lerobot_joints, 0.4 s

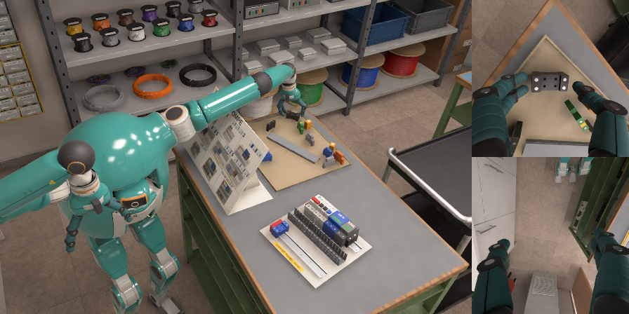R joints 141 78 -73 98 129 -116 -28, 377 -225 385, 0 0 -100, 0 100 0, 126, tips 0 -75 146, 12 74 147, -12 74 147. L joints 110 95 133 56 64 61 -96, 68 857 41, 11 21 -97, 91 38 18, 71, tips 0 44 145, 12 -43 147, -12 -43 147. Torso joints 438. Base. Camera 1066 -432 1215, -54 51 -67, 67 74 2
{"right_j1.pos": 140.6, "right_j2.pos": 77.7, "right_j3.pos": -73.2, "right_j4.pos": 98.5, "right_j5.pos": 128.5, "right_j6.pos": -116.1, "right_j7.pos": -27.8, "right_grip.pos": 100, "right_thumb_x.pos": 0.0, "right_thumb_y.pos": -74.9, "right_thumb_z.pos": 145.6, "right_index_x.pos": 11.5, "right_index_y.pos": 73.6, "right_index_z.pos": 146.7, "right_middle_x.pos": -11.5, "right_middle_y.pos": 73.6, "right_middle_z.pos": 146.7, "left_j1.pos": 110.3, "left_j2.pos": 95.1, "left_j3.pos": 132.7, "left_j4.pos": 56.4, "left_j5.pos": 64.1, "left_j6.pos": 61.0, "left_j7.pos": -96.3, "left_grip.pos": 56, "left_thumb_x.pos": 0.0, "left_thumb_y.pos": 44.2, "left_thumb_z.pos": 145.1, "left_index_x.pos": 11.5, "left_index_y.pos": -43.4, "left_index_z.pos": 146.6, "left_middle_x.pos": -11.5, "left_middle_y.pos": -43.4, "left_middle_z.pos": 146.6, "t1.pos": 437.7, "forward.pos": 0.0, "left.pos": 0.0, "turn_left.pos": 0.0}

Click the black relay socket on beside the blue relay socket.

{"right_j1.pos": 140.6, "right_j2.pos": 77.7, "right_j3.pos": -73.2, "right_j4.pos": 98.5, "right_j5.pos": 128.5, "right_j6.pos": -116.1, "right_j7.pos": -27.8, "right_grip.pos": 100, "right_thumb_x.pos": 0.0, "right_thumb_y.pos": -74.9, "right_thumb_z.pos": 145.6, "right_index_x.pos": 11.5, "right_index_y.pos": 73.6, "right_index_z.pos": 146.8, "right_middle_x.pos": -11.5, "right_middle_y.pos": 73.6, "right_middle_z.pos": 146.8, "left_j1.pos": 109.4, "left_j2.pos": 95.6, "left_j3.pos": 135.3, "left_j4.pos": 56.4, "left_j5.pos": 62.8, "left_j6.pos": 59.6, "left_j7.pos": -96.1, "left_grip.pos": 44, "left_thumb_x.pos": 0.0, "left_thumb_y.pos": 35.6, "left_thumb_z.pos": 145.1, "left_index_x.pos": 11.5, "left_index_y.pos": -35.3, "left_index_z.pos": 146.6, "left_middle_x.pos": -11.5, "left_middle_y.pos": -35.3, "left_middle_z.pos": 146.7, "t1.pos": 437.7, "forward.pos": 0.0, "left.pos": 0.0, "turn_left.pos": 0.0}
